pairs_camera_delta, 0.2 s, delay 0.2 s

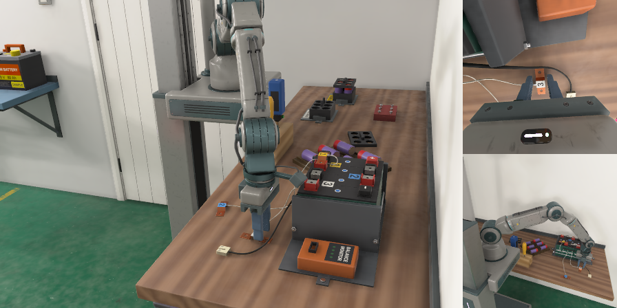R 67 168 1001, 5 92 40, -42 38 -82, 30. Base. Camera 583, -6 -91 -40

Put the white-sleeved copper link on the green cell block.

position x=+1 y=+6 z=+2 rotation rx=-0.1 ry=+0.0 rz=+0.0 | base forward=+0 left=+0 turn_left=+0.0
